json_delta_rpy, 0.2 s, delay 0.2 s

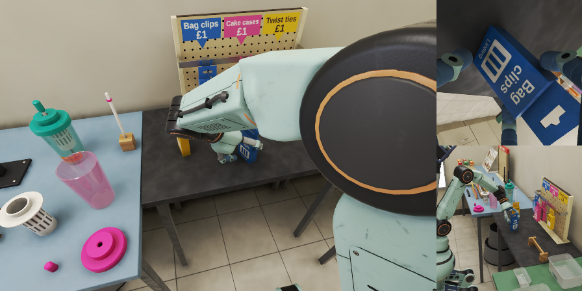R 491 13 67, 26 -64 -72, 27 -67 69, 75, tips 0 -49 147, 37 21 147, -38 22 147. Base. Camera 85 191 517, 67 -16 -72, -24 -97 0

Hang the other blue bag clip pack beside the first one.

{"arm": {"grip": 0.39, "index": {"index_x": -3.7, "index_y": -1.1, "index_z": -0.8}}}
